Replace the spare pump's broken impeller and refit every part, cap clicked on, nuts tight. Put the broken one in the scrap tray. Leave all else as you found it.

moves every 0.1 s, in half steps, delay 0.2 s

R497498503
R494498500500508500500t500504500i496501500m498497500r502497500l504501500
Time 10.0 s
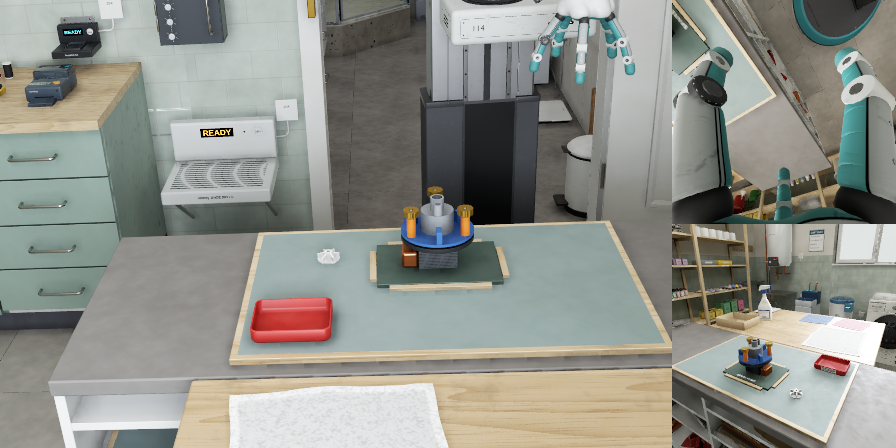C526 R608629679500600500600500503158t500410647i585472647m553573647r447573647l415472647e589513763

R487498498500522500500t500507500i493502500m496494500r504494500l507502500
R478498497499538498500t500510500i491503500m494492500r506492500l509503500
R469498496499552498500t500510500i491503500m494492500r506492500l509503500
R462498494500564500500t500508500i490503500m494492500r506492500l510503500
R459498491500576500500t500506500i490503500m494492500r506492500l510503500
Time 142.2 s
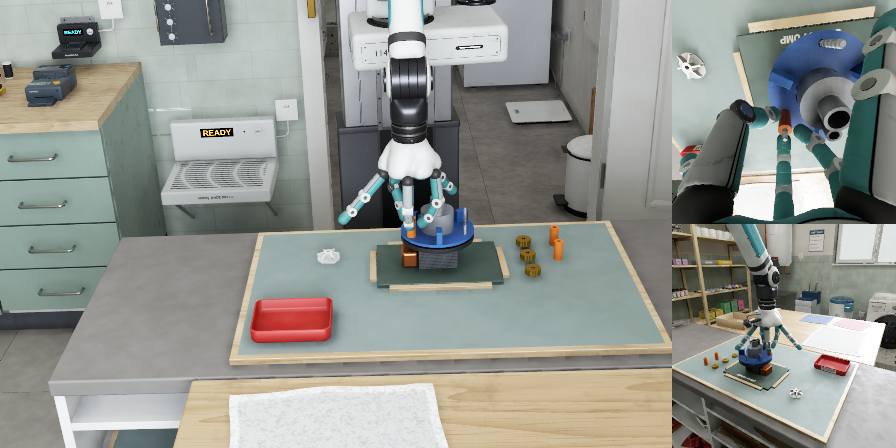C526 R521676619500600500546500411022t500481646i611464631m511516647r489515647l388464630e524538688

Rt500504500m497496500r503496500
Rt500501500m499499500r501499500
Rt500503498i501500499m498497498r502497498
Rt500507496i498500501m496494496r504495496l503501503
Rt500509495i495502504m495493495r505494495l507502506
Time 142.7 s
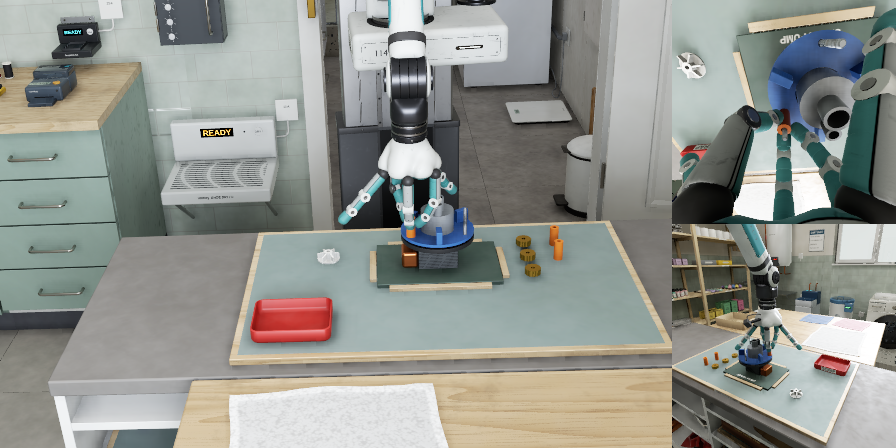C526 R521676619500600500546500411013t500485647i611464631m509512648r491512648l388464630e524538688

R499492503i494502505l507502506
R499472503i496502503l507502505
R499454503i498501502l506502505
R499444503i499500501l506502504
R501444502l506502504
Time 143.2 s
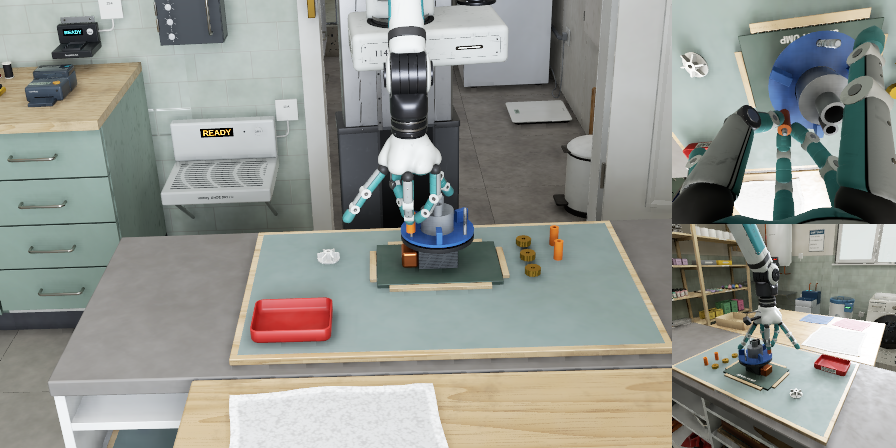C526 R521673619500600500546500411011t500486646i600468640m508511647r492511646l396466637e525537689

R504450501t500507496l503501502
R516458498
R543470496
R572480494
R597488491
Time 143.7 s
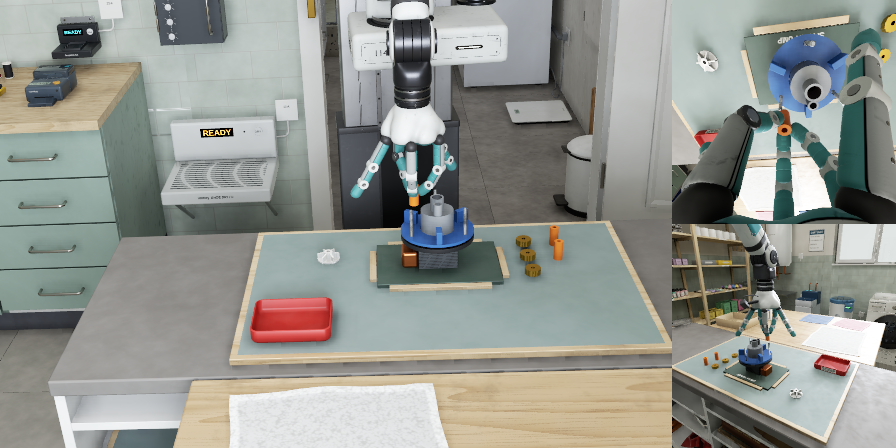C526 R523661619500600500546500411011t500486646i599468640m508511647r492511646l404469643e526530695

R611494491
R619502490
R619510490
R619520488
R615534489
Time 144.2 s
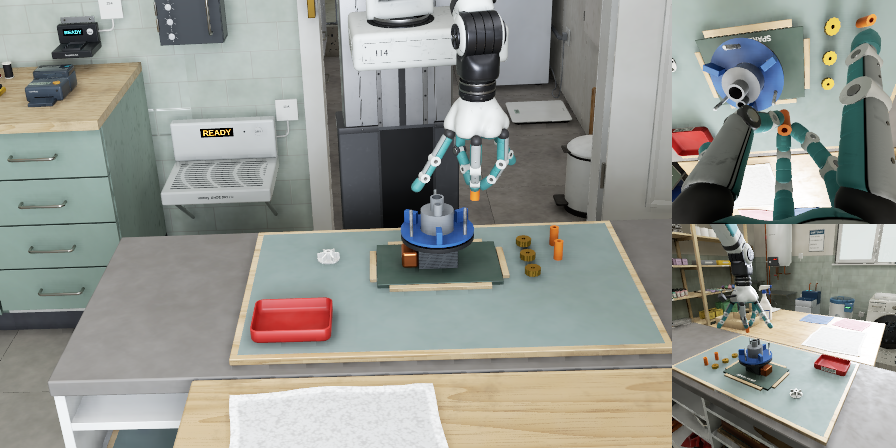C526 R552659615499600500546500411011t500486646i599468640m508511647r492511646l404469642e537532695

R607548492
R595566492
R576584494
R556594495
R533592497
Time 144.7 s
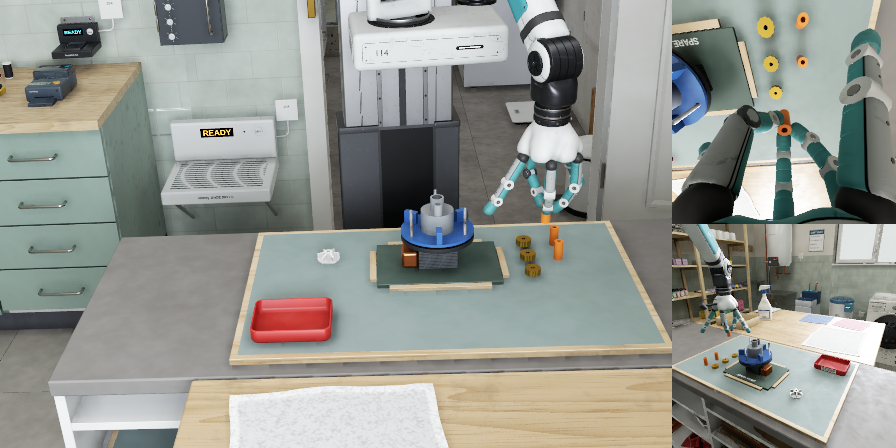C526 R579670613499600500546501411011t500486646i599468640m508511647r492511646l403469642e552543688

R515580501r504496497
R505556502
R501536502499500498500
R498524501
R496516501
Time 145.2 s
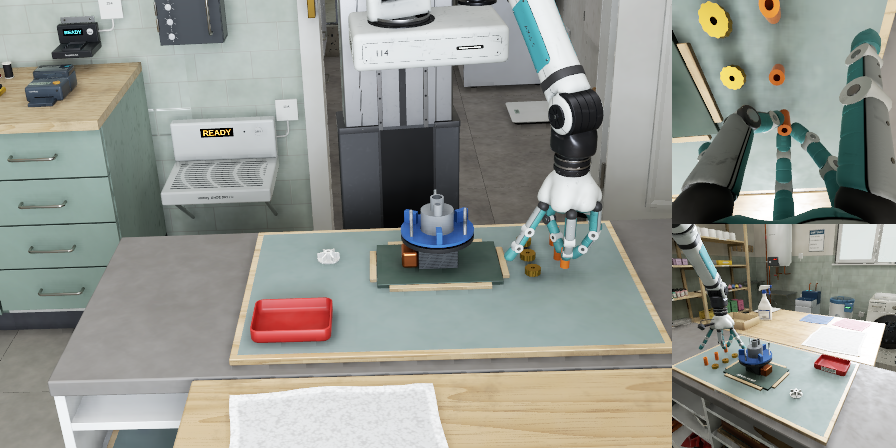C526 R588693612499600500546500411011t500487646i599468640m508511647r492511646l403469642e559559680

hold
hold
Rt500506496m496494496
Rt500503498i501500500m498498498r502498499l499500499
Rt500499500m500501500r500501500l499500500
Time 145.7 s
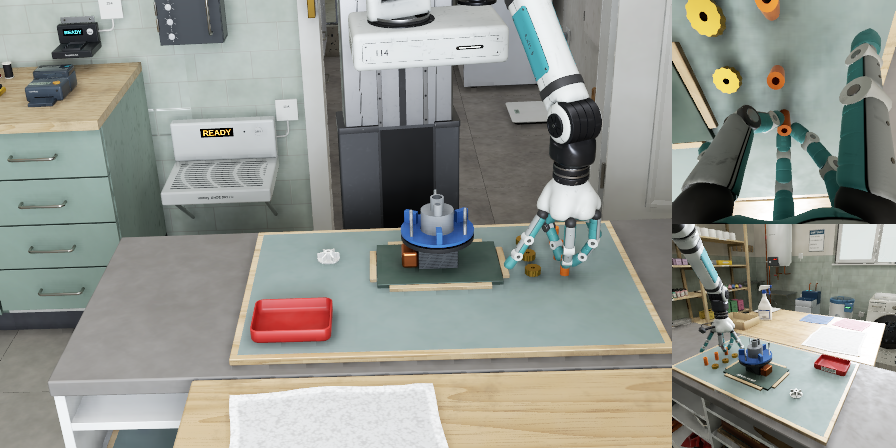C526 R588696612500600500546500411011t500486646i599468640m508511646r492511646l403468642e559562679

Rl499500500
Rt500499500m501500500r499501500
Rt500499500i499500501m501501500
Rt500498500i500500501m502502500r499502500l498499499
Rt500494500i503499498m504505500r497505500l494498496
Rt500491500i507498495m505507500r495508500l494498496
Rt500492500i505498496m505507500r495507500l490497492
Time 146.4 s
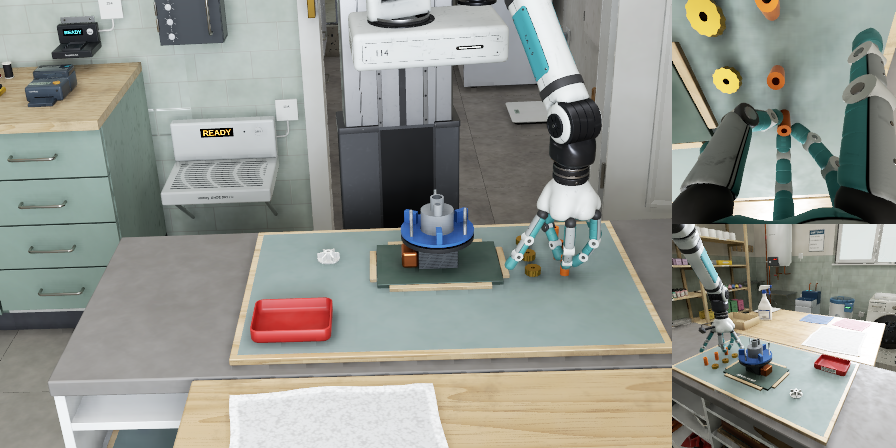C526 R588696612500600500546500411016t500484646i600468640m509513647r490513646l404469643e559562679

Ri509497493l493498495
Rl490497491
Ri507498494
Ri506498494
Ri504499496l496499497
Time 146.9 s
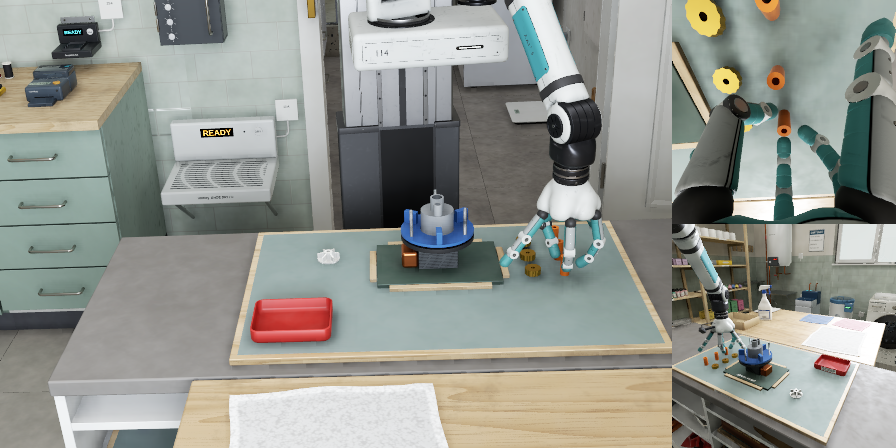C526 R588696612500600500546500411035t500474646i607465635m515521647r485521646l394466635e559562679

Ri504499496l498499498
hold
R499486503
R499470503
R496448501500488500500
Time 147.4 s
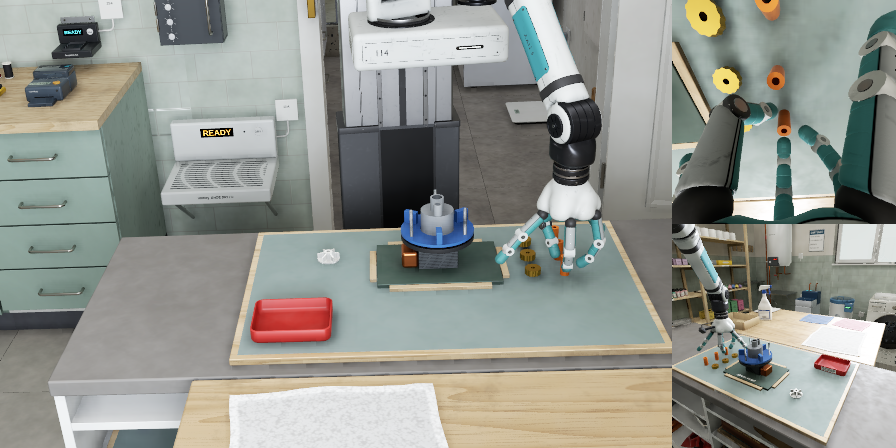C526 R588696612500600500546500411036t500474646i610465632m515521647r485521646l388464629e559562679

R492428503500476500500
R481408507500460500500
R465396510500446500500
R440398515500438500500
R416410521500436500500
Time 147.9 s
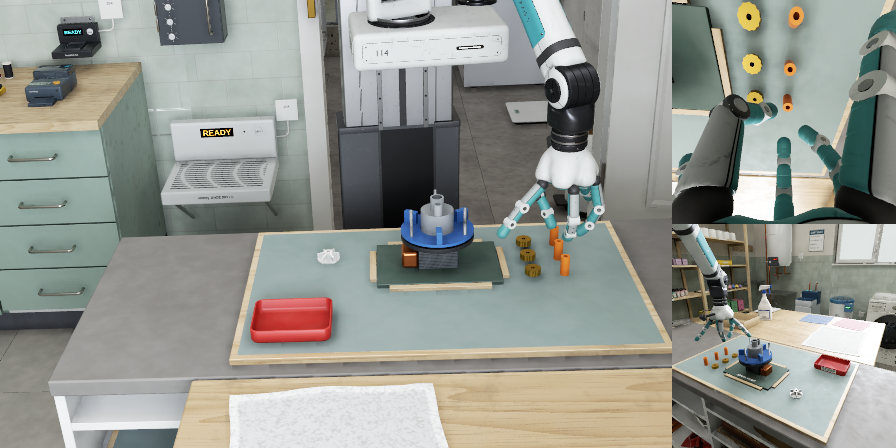C526 R586678612500600500565500424036t500474646i610465632m515521647r485521646l387463629e557551684

R399432527502434499500
R387454529503434501500
R381472529501436502500
R379484530501436502500
R385496530500440500500
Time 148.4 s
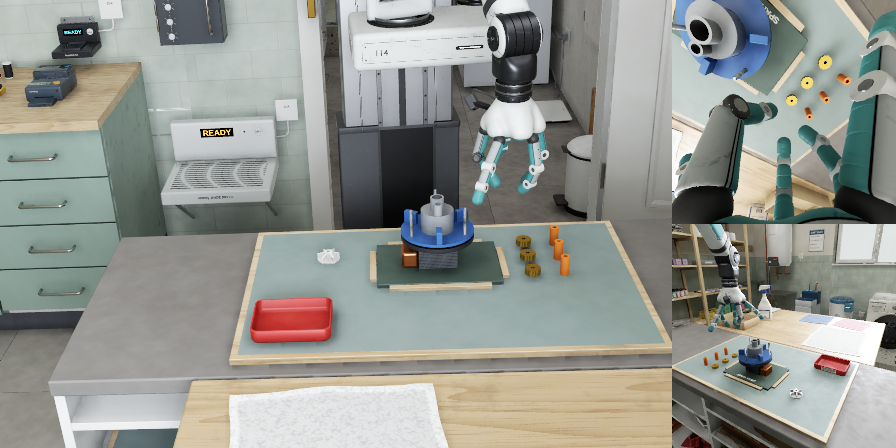C526 R561660618500600500596500473036t500474646i610465632m515521647r485521646l387463629e543533694

R395506528500444500500
R421516522501456502500
R448524514501468502500
R473532507501482502500
R489538504
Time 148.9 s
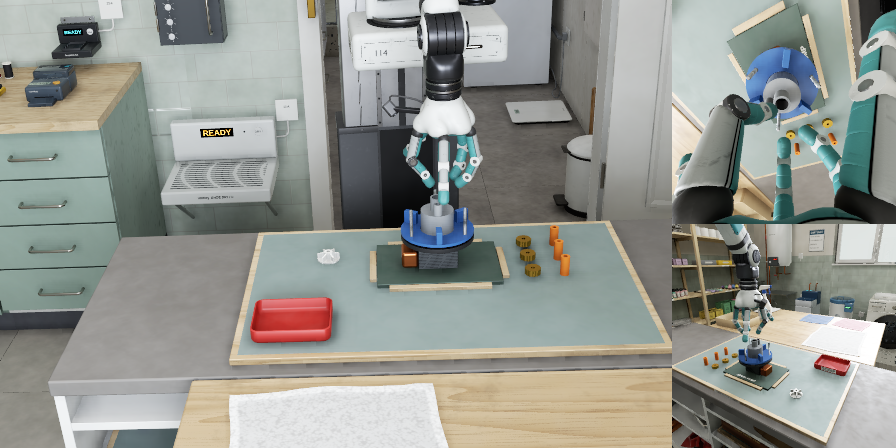C526 R536661624501600500598499521036t500474646i610465632m515521647r485521646l387463629e531528698

R497538503
R499532503
R499520503
hold
hold
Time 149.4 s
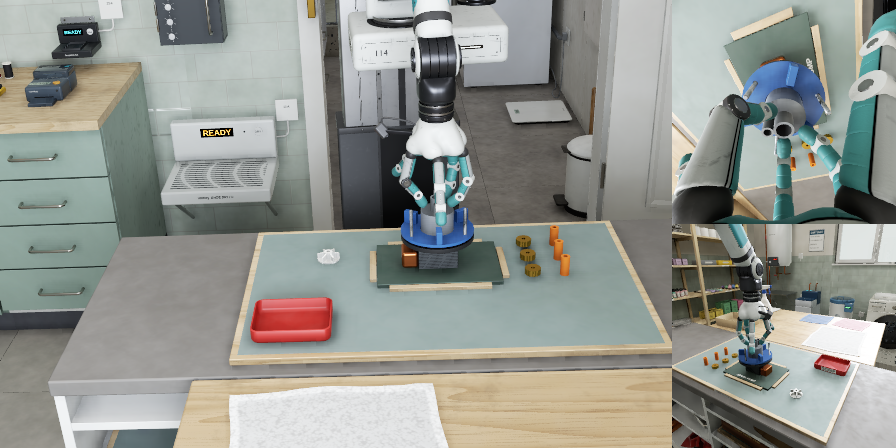C526 R533671625500600500596500527036t500474646i610465632m515521647r485521646l387463629e530532694

R499498503
Ri503499497m499499500
Rt500503500m497496500r502497500
Rt500504500r503497500
Rm497496500r503497500
Rt500504500m497496500r503496500
Rt500504500m497496500r502496500
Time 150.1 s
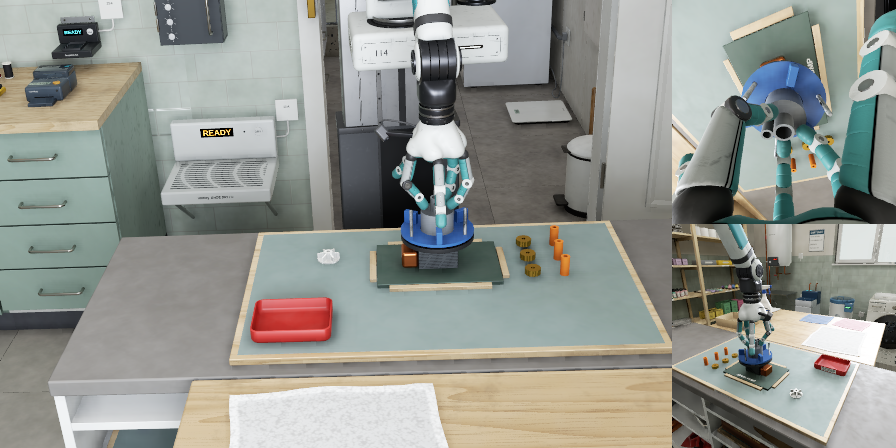C526 R534671625500600500596500526031t500477646i610465632m513519647r486519646l387463629e530532693

Rt500504500m497495499r502496500
Rt500504500m497495499r503496500
Rt500499500m499499499r501500500
Rt500505497i502499498m497495497r503496497l501501502
Rt500511494i499500501m493491494r506492494l504501503
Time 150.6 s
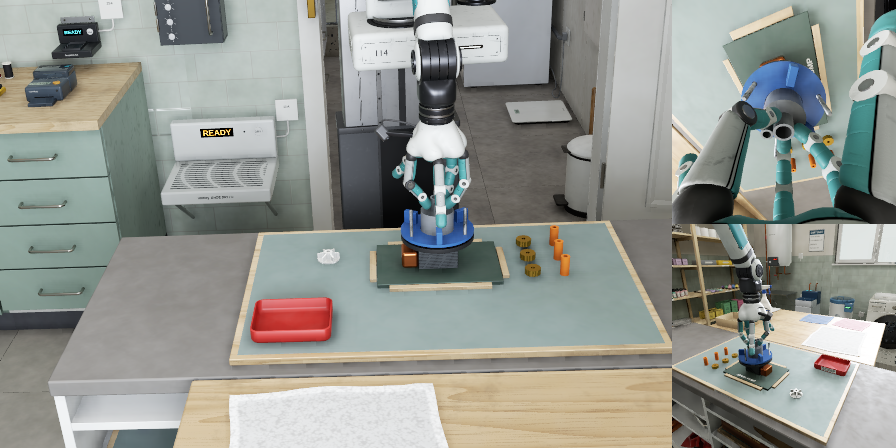C526 R534671625500600500596500526020t500481647i610465632m510514647r489515647l387463629e530532693

Rt500516491i496501504m491488492r508488492l506502505
R498496501i494502505r508489493l506502505
R499482503i493502505m492488492l506502505
R499464503i494502505l506502505
R499448503i494502504l506502504
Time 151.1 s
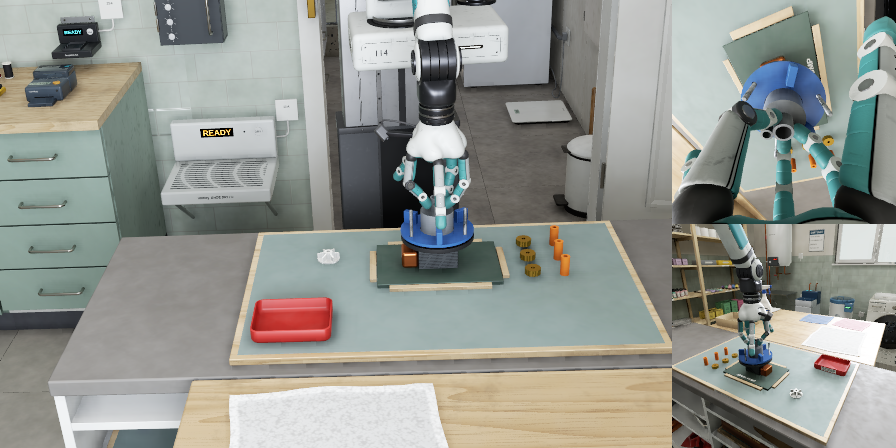C526 R534671625500600500596500526018t500483646i605466636m510514646r490514646l393465634e530532693

R499442503i494502504l506502504
R498442501i496501502l506502504
R498444501i496501502l507502504
R497450491i496501502r507489493l507502504
R495460474i496501502l507502504
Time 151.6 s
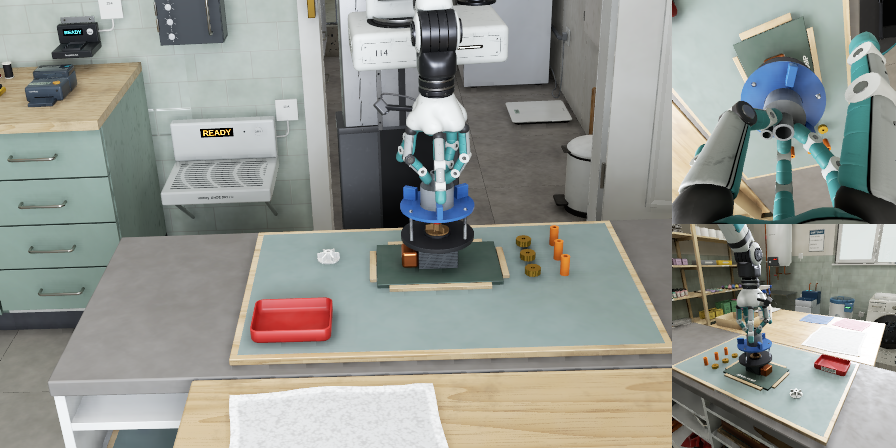C526 R534658625500600500596500526018t500483646i597469642m510513646r490514646l402468641e530527700

R492474448i496501502
R489484421
R488500398i497501501
R486516388
R487540392
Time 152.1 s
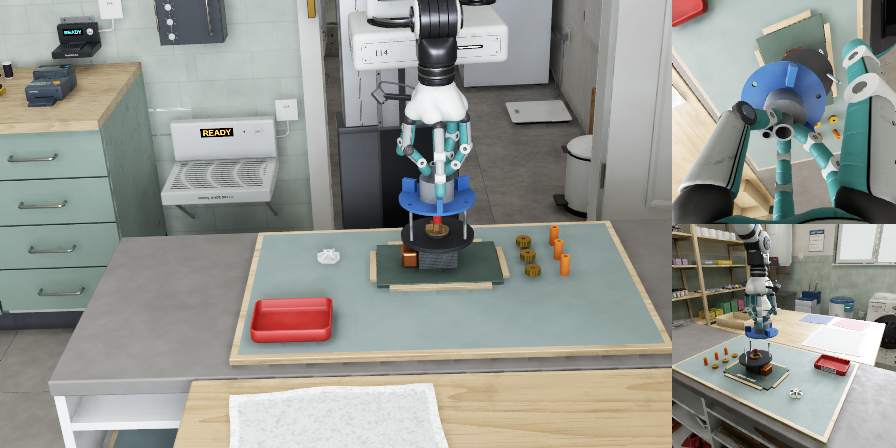C526 R532651611500600500596500526018t500483646i592470644m510513646r490514646l410471645e529529697

R490562404
R491584427
R492600448
R494600470
R497588486
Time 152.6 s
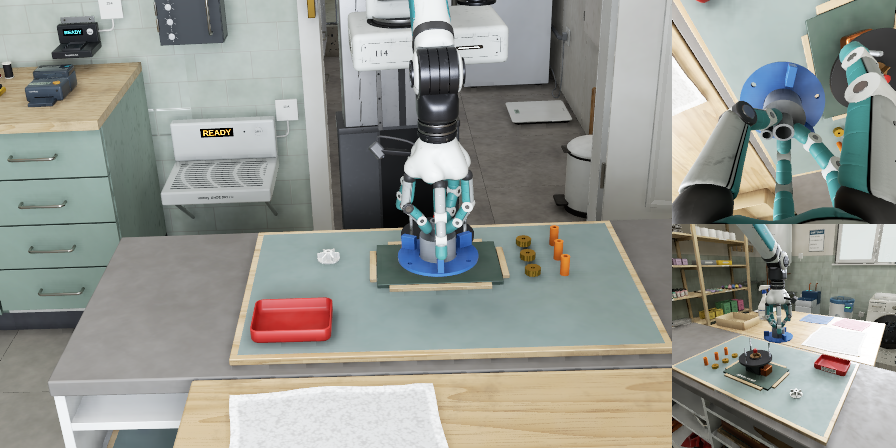C526 R530667586500600501596500527018t500483646i590471645m510513646r490514646l410471645e529553677

R498566494
R498546501
R499528503
R499518503
R499510503
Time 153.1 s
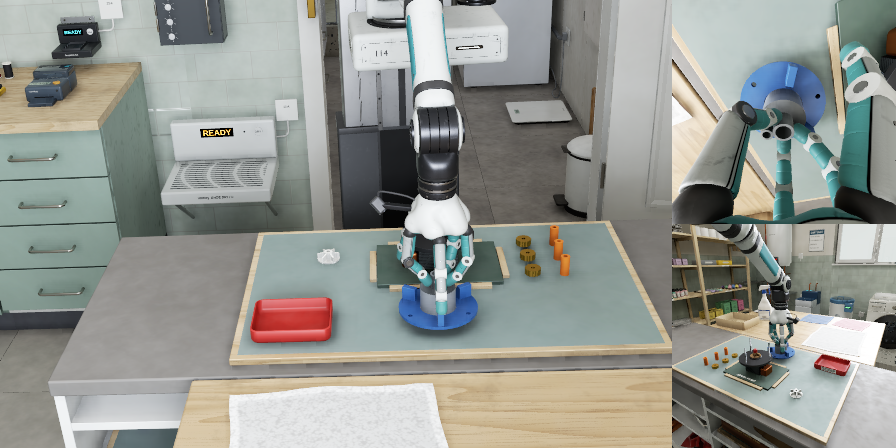C526 R529686583500600501596500526018t500483646i590471645m510513646r490514646l410471645e528569670

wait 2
Rt500509495m495493496r504493496
Rt500502499m499499499r501499499
Rt500499500m500501500r500501500
hold
Rt500499500m501500500r499500500
Rm501501500r499501500
Rt500496499m503503499r498503499
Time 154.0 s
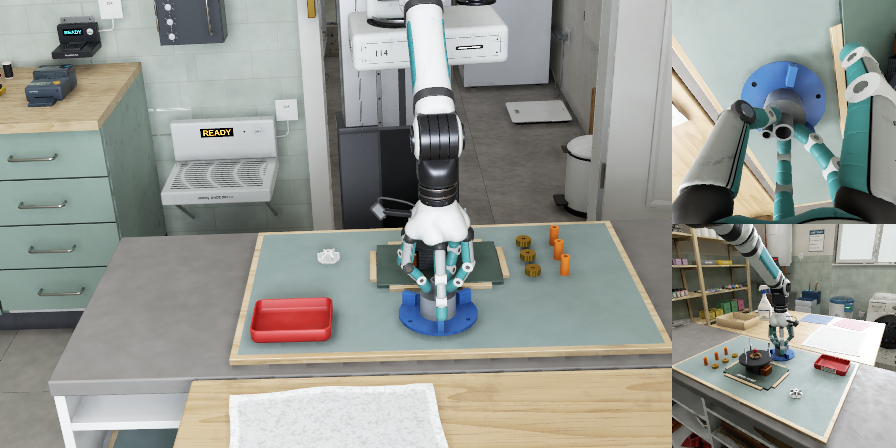C526 R529688583500600500596500526022t500480646i590471645m511515647r489515646l410471645e528571669

Rt500493500i510497494m504506500r496505500l490497494
Ri516495491m504505500l487496492
Rt500497501i514496491l487496492
Ri511496492r499502500l488496491
Ri509497493l490497492
Rr500501500l492497493
